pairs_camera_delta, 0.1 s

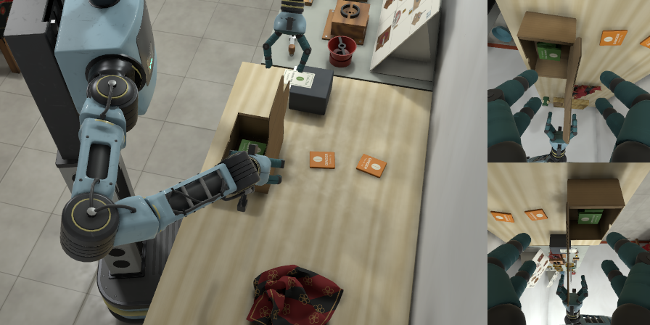R 34 9 1338, 20 -5 98, -96 -19 19, 83, tips 18 -49 131, 19 49 131, -19 49 131, -19 -49 131. L 109 -257 1521, -11 95 30, 99 14 -8, 68, tips 18 42 131, 19 -42 131, -19 -42 131, -19 41 131. Base. Camera 1311, -4 -59 -80

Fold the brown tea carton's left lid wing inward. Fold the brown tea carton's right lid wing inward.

R: position x=+0 y=+0 z=+0 rotation rx=+0.1 ry=+0.0 rz=+0.0 grip=-1 middle middle_x=+0 middle_y=+0 middle_z=+0 ring ring_x=+0 ring_y=+0 ring_z=+0 | L: position x=+15 y=-1 z=+9 rotation rx=-3.1 ry=+5.4 rz=+3.6 grip=+1 thumb thumb_x=+0 thumb_y=+1 thumb_z=+0 index index_x=+0 index_y=+0 index_z=+0 middle middle_x=+0 middle_y=+0 middle_z=+0 ring ring_x=+0 ring_y=+0 ring_z=+0 | base forward=+0 left=+0 turn_left=+0.0
